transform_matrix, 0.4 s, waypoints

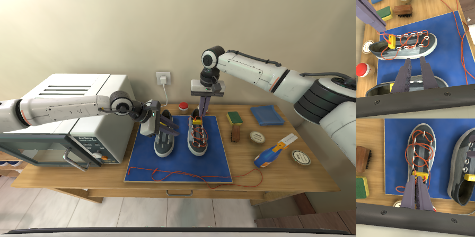R 563 -115 174, -4 0 -100, 6 100 0, 5. L 473 12 158, 16 -63 -76, -98 -2 -18, 22. Base. Head 0 49. Camera 148 1 609, 66 0 -75, 0 -100 0
right matrix: -0.998 0.058 -0.038 0.563 0.058 0.998 0.003 -0.115 0.038 0.001 -0.999 0.174; gripper: 0.005
left matrix: -0.099 -0.983 0.156 0.473 -0.779 -0.021 -0.626 0.012 0.619 -0.183 -0.764 0.158; gripper: 0.022
base: 0.000 0.000 0.000
head: 0.002 0.850

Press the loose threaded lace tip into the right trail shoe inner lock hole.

right matrix: -0.998 0.054 -0.039 0.556 0.054 0.999 0.007 -0.113 0.039 0.005 -0.999 0.157; gripper: 0.000
left matrix: -0.099 -0.983 0.156 0.473 -0.779 -0.021 -0.626 0.011 0.619 -0.183 -0.764 0.158
head: 0.000 0.849
